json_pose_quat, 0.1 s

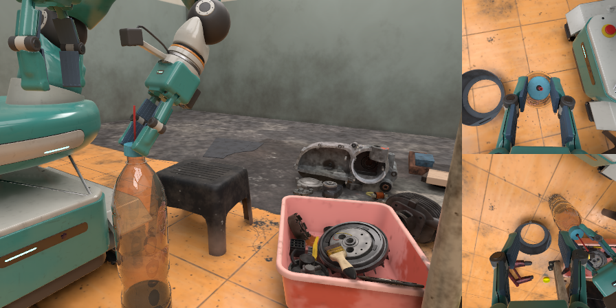R 466 -45 472, 0 0 -100, -46 89 0, 56. L 470 62 376, -14 -60 -79, -97 23 0, 32. Camera 851 -244 487, -54 80 -27, 83 56 1
{"right": {"position": [0.466, -0.045, 0.472], "rotation": [0.002, 0.235, -0.972, 0.002], "gripper": 0.056}, "left": {"position": [0.470, 0.062, 0.376], "rotation": [0.256, 0.585, -0.742, 0.203], "gripper": 0.032}}

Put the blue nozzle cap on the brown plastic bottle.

{"left": {"position": [0.471, 0.063, 0.372], "rotation": [0.236, 0.589, -0.749, 0.190], "gripper": 0.026}}
